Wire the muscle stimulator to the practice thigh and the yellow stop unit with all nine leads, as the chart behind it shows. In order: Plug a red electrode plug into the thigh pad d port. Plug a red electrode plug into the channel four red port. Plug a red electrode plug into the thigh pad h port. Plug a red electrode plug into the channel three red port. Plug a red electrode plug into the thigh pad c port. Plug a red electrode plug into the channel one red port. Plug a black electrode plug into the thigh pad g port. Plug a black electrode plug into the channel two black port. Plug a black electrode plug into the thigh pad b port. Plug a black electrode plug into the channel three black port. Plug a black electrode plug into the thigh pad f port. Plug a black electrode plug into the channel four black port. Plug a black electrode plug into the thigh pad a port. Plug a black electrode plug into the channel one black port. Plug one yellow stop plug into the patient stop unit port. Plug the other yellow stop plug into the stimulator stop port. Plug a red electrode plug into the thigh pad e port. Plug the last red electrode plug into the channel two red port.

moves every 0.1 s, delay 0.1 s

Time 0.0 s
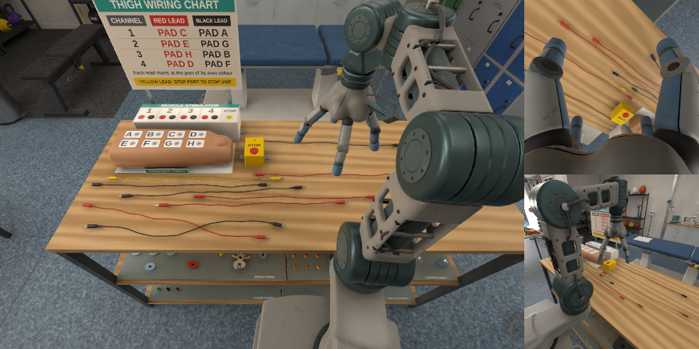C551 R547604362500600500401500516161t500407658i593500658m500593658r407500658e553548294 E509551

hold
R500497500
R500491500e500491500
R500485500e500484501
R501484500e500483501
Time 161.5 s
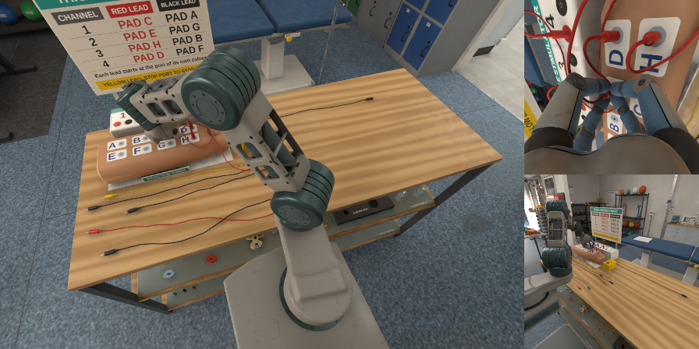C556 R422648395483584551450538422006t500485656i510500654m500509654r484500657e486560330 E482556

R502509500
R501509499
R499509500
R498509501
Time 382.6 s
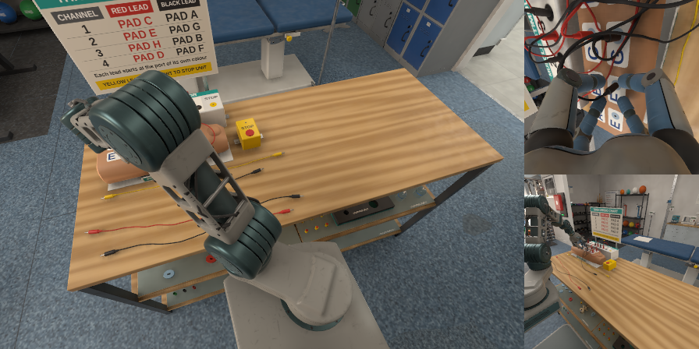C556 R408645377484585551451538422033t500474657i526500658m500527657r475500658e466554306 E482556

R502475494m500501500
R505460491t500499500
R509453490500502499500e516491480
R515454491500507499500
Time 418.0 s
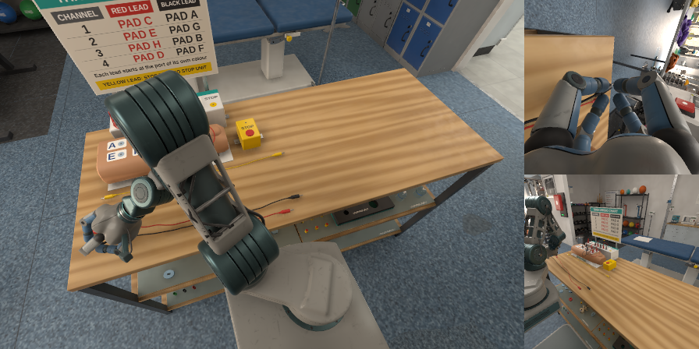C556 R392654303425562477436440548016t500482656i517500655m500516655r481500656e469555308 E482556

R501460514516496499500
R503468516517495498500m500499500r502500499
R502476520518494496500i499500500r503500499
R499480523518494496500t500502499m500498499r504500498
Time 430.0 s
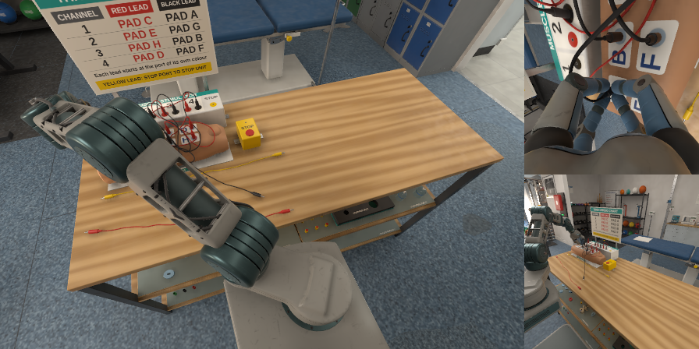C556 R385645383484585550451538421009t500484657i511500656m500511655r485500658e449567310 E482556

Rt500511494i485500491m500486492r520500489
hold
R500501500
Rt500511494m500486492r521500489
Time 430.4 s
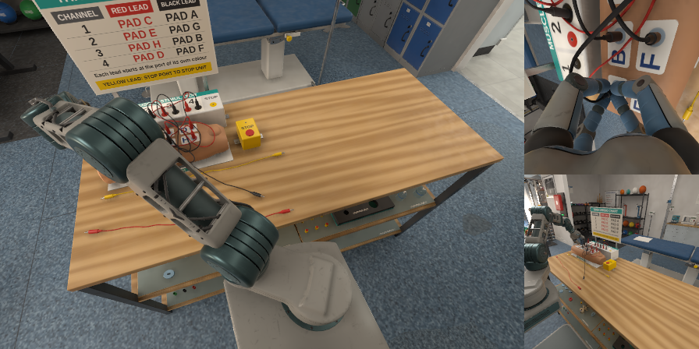C556 R385645383484585550451538421007t500484657i511500656m500510655r485500658e449567310 E482556

hold
R500502500
R500503501t500513493i483500489m500483490r523500486
R500504502t500515492i480500487m500481488r526500484
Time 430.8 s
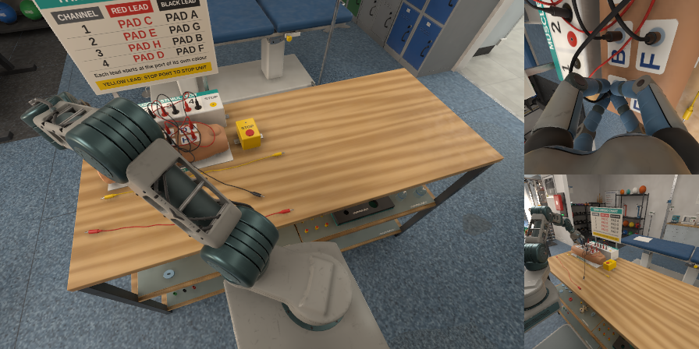C556 R385645383484585550451538421007t500484656i511500655m500510655r485500658e449567310 E482556

R500505503t500516491i478500486m500479486r528500482
R500505502
R500506502
R500507502
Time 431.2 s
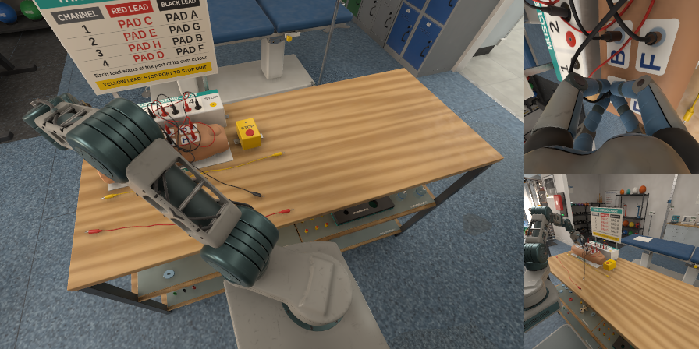C556 R385646383484585550451538421007t500484656i510500655m500510655r485500658e449568311 E482556

R500508502
R500509502
R500509502
R500507502
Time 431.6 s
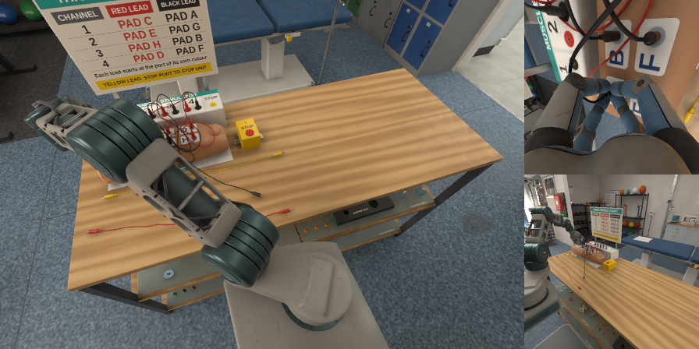C556 R385648383484585551451538421006t500484656i510500655m500509655r485500658e448568311 E482556

hold
hold
R500507503
R500509504
R501509503e497504499
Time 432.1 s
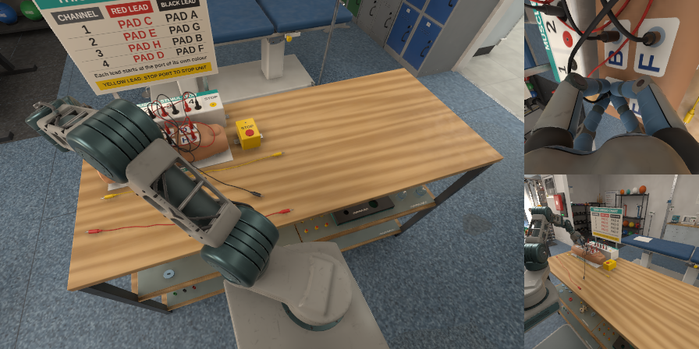C556 R385648383484585551451538421006t500484656i510500655m500509655r485500658e448568311 E482556

R502508502
R502508501
R501508500
R499508501
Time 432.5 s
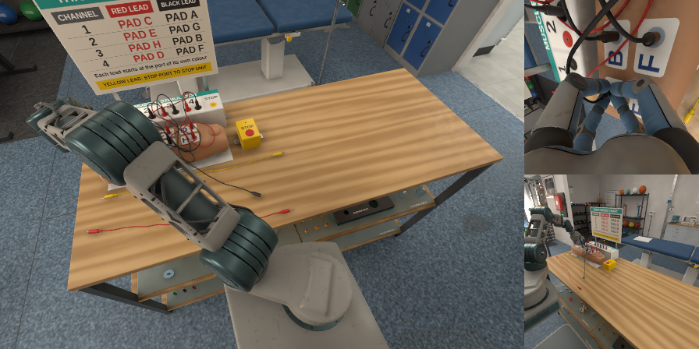C556 R385648383484585551451538422006t500484656i510500655m500509654r485500658e448568310 E482556

hold
R499508502
R500508502
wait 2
R501504502
R500500502
R500499502
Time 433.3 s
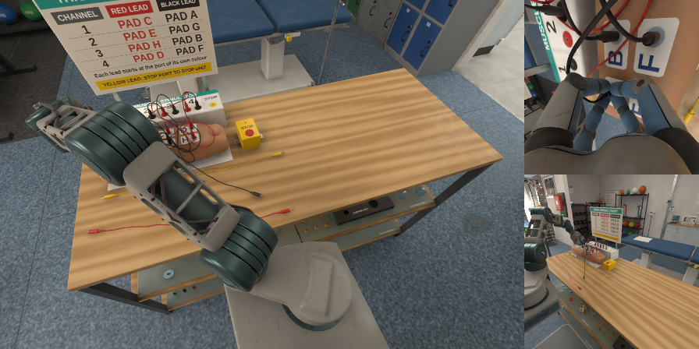C556 R385648383484585551451538421006t500484656i510500655m500509654r485500658e448568310 E482556

R500499502
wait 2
Rt500514492i482500488m500483489r525500485
Rt500505496i495500495m500495496r511500492
Rt500494500i510500501m500510501r495500498
Rt500491502i515500503m500515503r490500500
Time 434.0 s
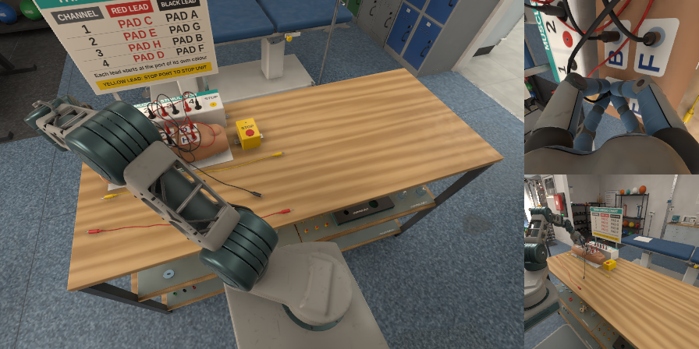C556 R385648383485585550451537421008t500483656i511500655m500511655r485500657e448569310 E482556

Rt500490502i516500503m500517503r489500501
R501500500t500492501i510500502m500510502
Rt500495501i508500502m500507502r497500501
Ri507500502m500506502
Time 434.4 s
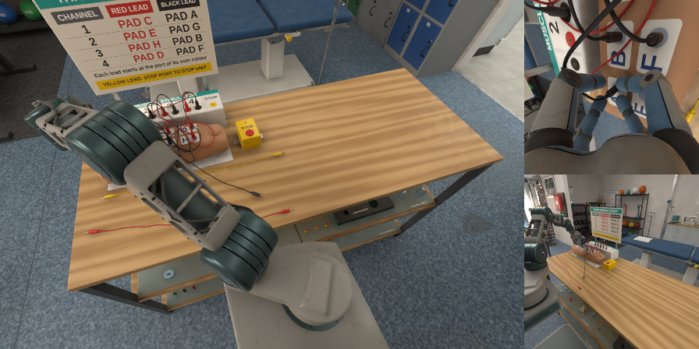C556 R385647384484585551451538422030t500474657i523500656m500523656r475500657e448568310 E482556

Rr501500500
R501502499m500506503
R501500498t500501500i507500503m500506503
R501498496m500506503
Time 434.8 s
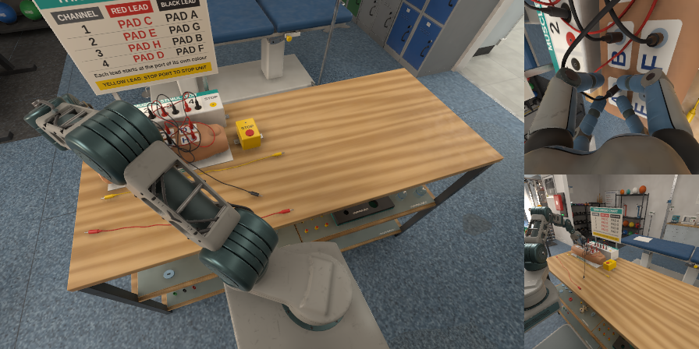C556 R385646384484585551451538422034t500471658i524500656m500524657r474500658e448568310 E482556

R501498496t500502499
Rm500504501
hold
Rt500501500i501500500m500502500
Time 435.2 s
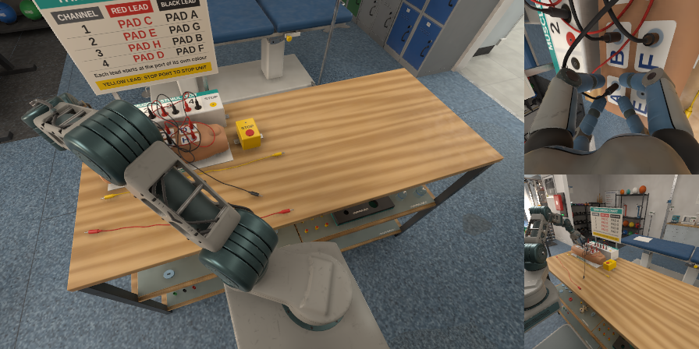C556 R386646382484585550451538421036t500474657i529500659m500528659r474500658e449567309 E482556

Rm500501500
R501491498501499503500t500499500i502500500m500502500r498500500
R502475494502498509500i501500500
R507460491503498515500i499500499m500499499
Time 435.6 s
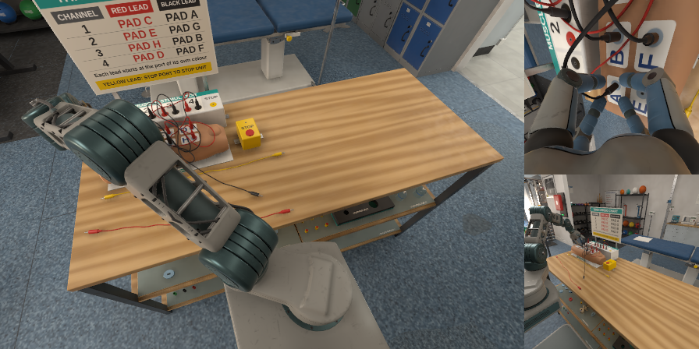C556 R386644382483584551451537421036t500474657i529500659m500529659r474500658e450566308 E482556

R512454489502499518500t500499500i497500499m500498499
R517457488500502518500
R523464488498507516500
R528472490497511513500m500499500
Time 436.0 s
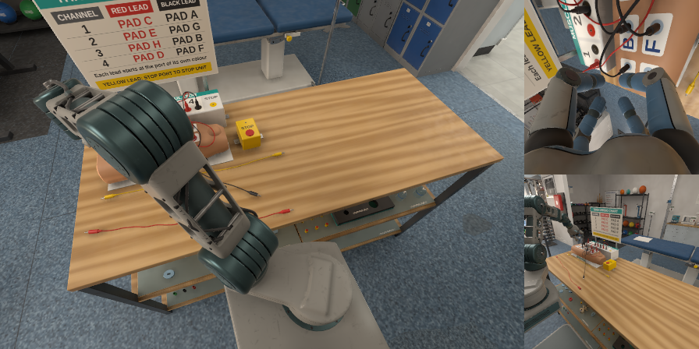C556 R389626378463576553443527422037t500473657i528500658m500528658r473500658e466553300 E482556

R531480491495514511500
R532487492494516509500
R533492494494517507500
R533495495494517506500
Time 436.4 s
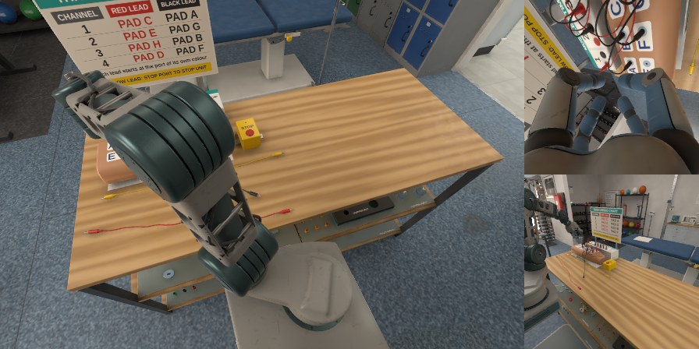C556 R402617373460572557426511434036t500473657i527500658m500528658r473500658e480548291 E482556

R532498495493517505500
R532500494493517505500e510498484
R532502494494517505500
R533503494494517505500
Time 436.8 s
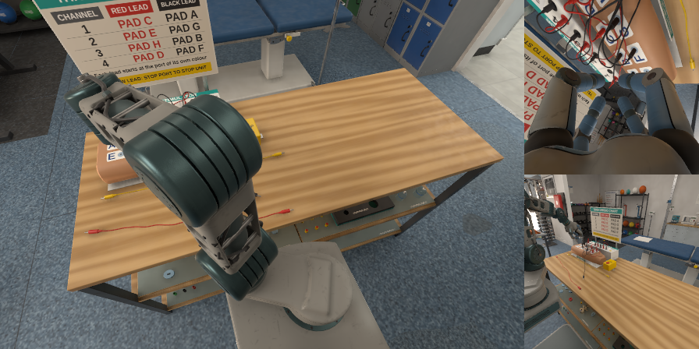C556 R416615371468574559411498455036t500473657i527500658m500528658r473500658e486547284 E482556

R534504496494517506500
R531505497494517506500
R527506499494518505500
R523507502494518505500
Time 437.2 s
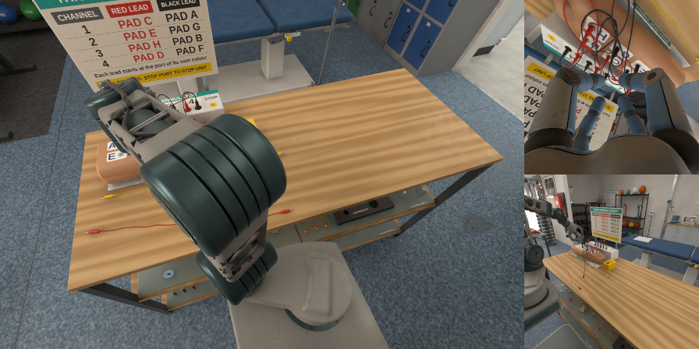C556 R431617369476577560403486479036t500473657i527500658m500528658r473500658e491546278 E482556

R520509504494517505500
R519509506494517505500
R519510507494517505500
R520511507495517505500
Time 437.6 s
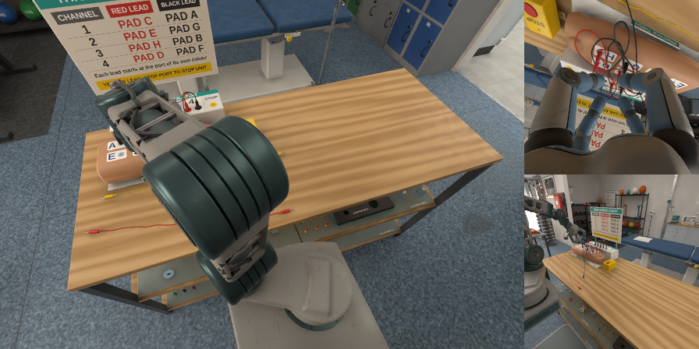C556 R441621370486581557403476510036t500473657i527500658m500528658r473500658e491546279 E482556

R521511506495518505500
R523512505495518504500
R525513504494518503500
R527514501494518501500
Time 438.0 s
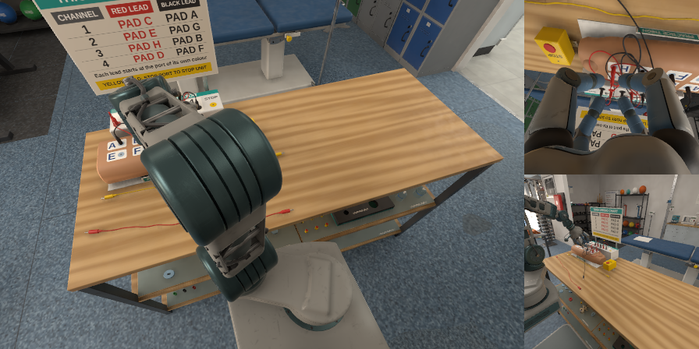C556 R450626373494584554410472534036t500473657i527500658m500528658r473500658e490546281 E482556

R530515498493517500500
R531516494493517498500
R533517492492517496500
R533518488491516494500
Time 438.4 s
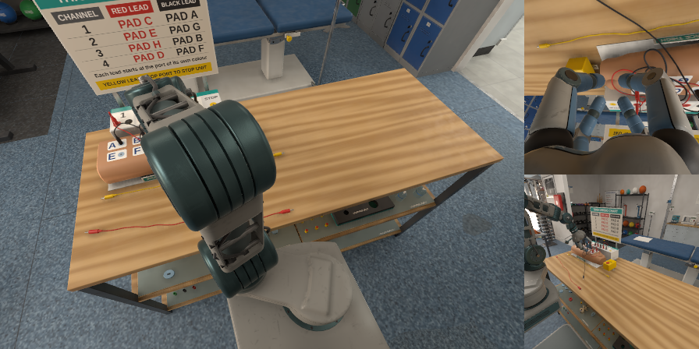C556 R463633372507589546423476558036t500473657i527500658m500528658r473500658e489546284 E482556

R533518484491515492500
R533518481491514490500
R533518479491513489500
R527518483490511488500
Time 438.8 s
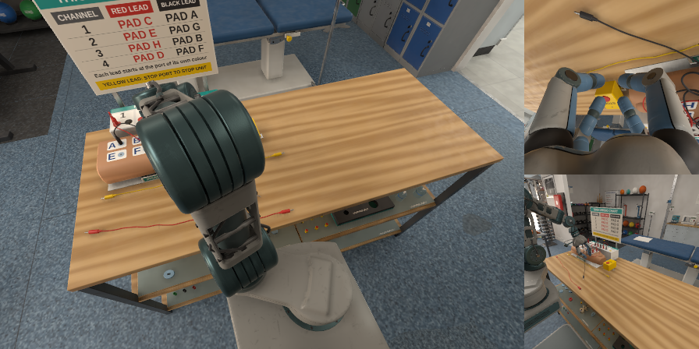C556 R477641365525592530436492577036t500473657i527500658m500528658r473500658e486547289 E482556

R518518491489510488500
R510518497489510487500
R506518500490509486500
R504518500490508486500
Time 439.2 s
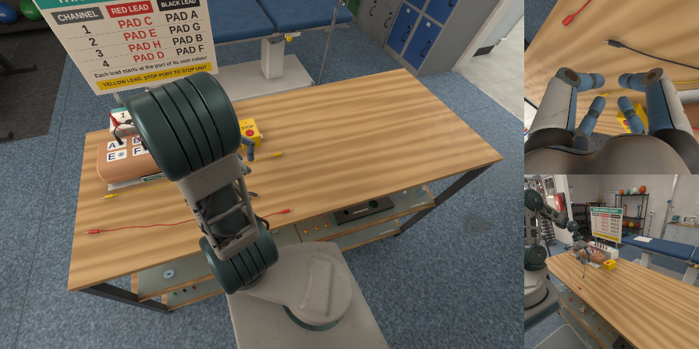C556 R487649359547588508452518586036t500473657i527500658m500528658r473500658e475552305 E482556

R502518500489507486500
R501518501489507486500
R501518501489506486500
R502518501489506485500
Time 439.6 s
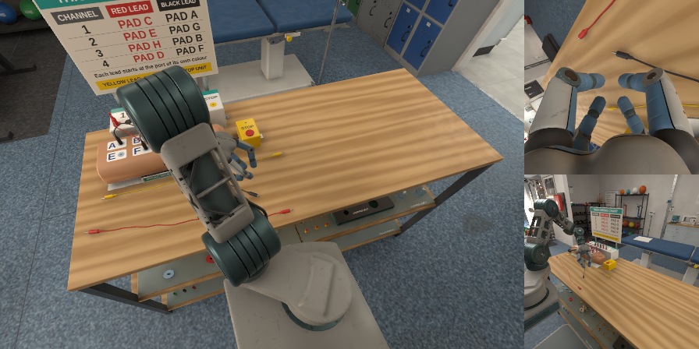C556 R488655359563578491466538586036t500473657i527500658m500528658r473500658e466560319 E482556

R502518501490506485500
R501515500492504489500
R501507500496502494500
hold
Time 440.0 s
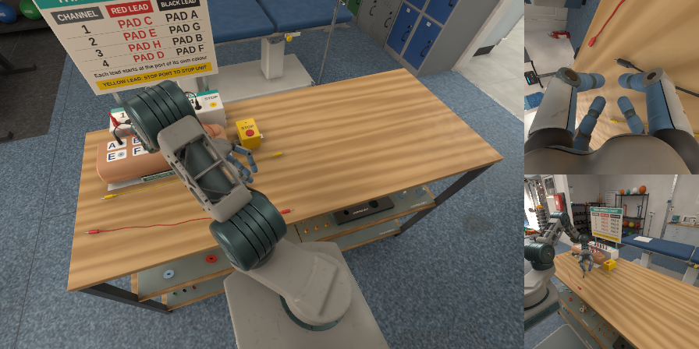C556 R489663358576560474483556581036t500473657i527500658m500528658r473500658e455579335 E482556

hold
hold
R506503488500501501500
R511506476500502501500
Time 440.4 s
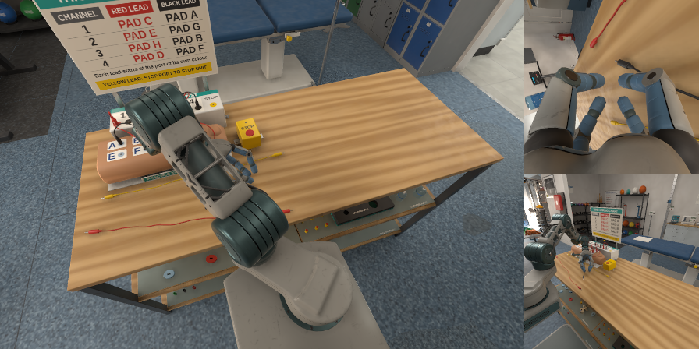C556 R490663358576560474484556581036t500473657i527500658m500528658r473500658e456578334 E482556

R510509476500502501500e503492484
R507511484
R504511492
R502509497
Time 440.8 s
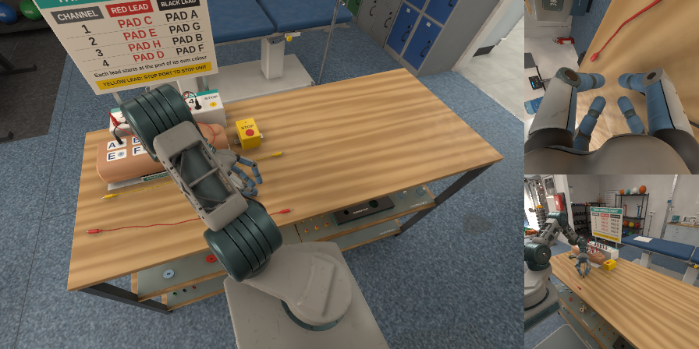C556 R493666350575560472485556581036t500473657i527500658m500528658r473500658e456576330 E482556

R500508500
R499507501
R500506500
R500507500t500505500i496500500m500496500r506500499
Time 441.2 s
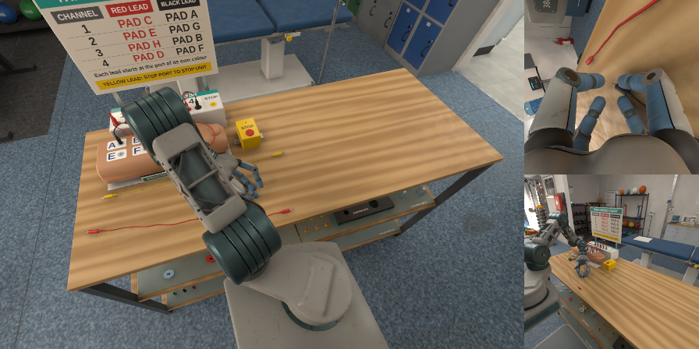C556 R494669349575560472485556581034t500473657i525500657m500525657r473500658e456577330 E482556

R500508500r506500500
R501509501t500505500i499500502m500499502
Rt500505500i506500502m500500502r505500500
Rt500501500i505500502m500504502r502500499
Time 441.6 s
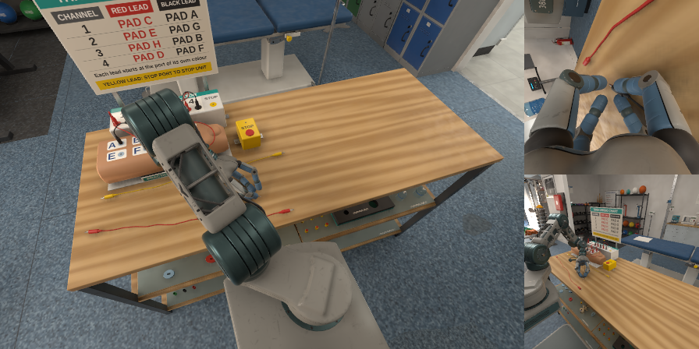C556 R493671349575560472485556582021t500477657i517500655m500518655r478500658e455578331 E482556

Rt500502498i500500501m500501500r505500497
Ri500500501m500501500r504500497
Rm500500501
Rm500500501
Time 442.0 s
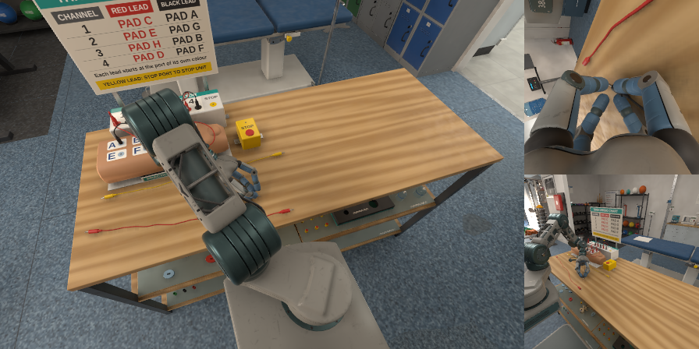C556 R493671349574561472485556582018t500481656i517500654m500517654r482500655e455578331 E482556

Rr501500500
hold
hold
R501503500
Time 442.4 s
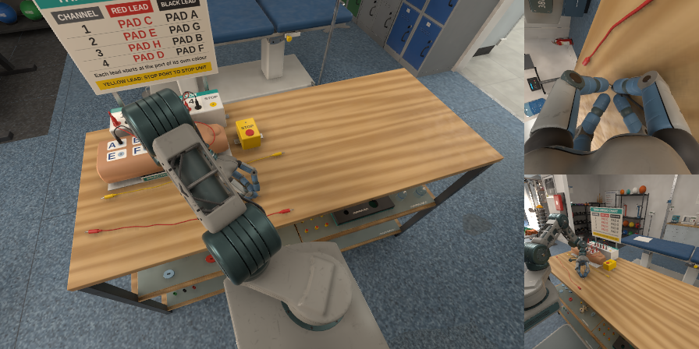C556 R493671349574561472485556582017t500481655i517500655m500517655r484500655e455578331 E482556

R501500500t500499501i502500501m500501501r499500501
R501495500i501500501
R501491500
R501486500t500501500
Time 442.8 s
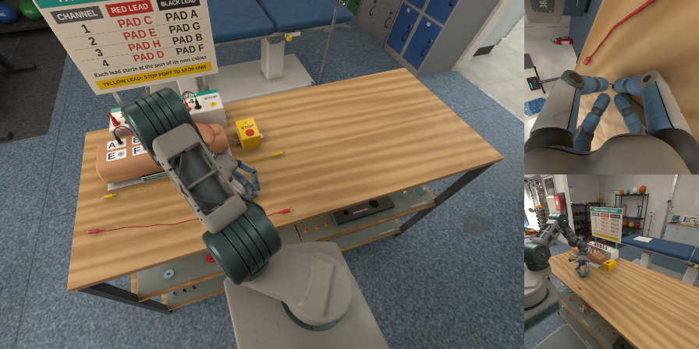C556 R494670349574561472485556581020t500480656i519500656m500519656r483500656e456577330 E482556

R501482500r501500500
R500486500i498500500
Rt500501500m500498500
R500500500i498500499m500498499
